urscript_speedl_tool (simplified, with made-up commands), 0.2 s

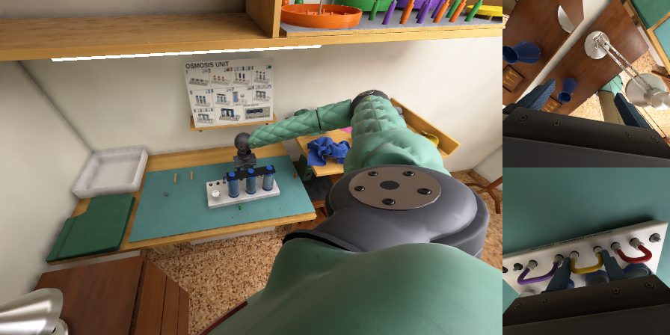R -28 764 671, 2 100 -9, 97 0 24, 55. L -642 325 -114, 0 100 0, 73 0 68, 110. Base. Head -43 46. Camera 839, 0 73 69, 100 0 0

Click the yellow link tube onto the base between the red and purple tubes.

right: speedl(in_tool([-0.003, 0.002, -0.002, 0.00, 0.00, 0.00]), a=5)
right: rq_move(142)
left: speedl(in_tool([-0.005, 0.001, -0.002, 0.00, 0.00, 0.00]), a=5)
left: rq_move(0)
set_base([0.000, 0.000, 0.00])
set_head([0.00, 0.00])
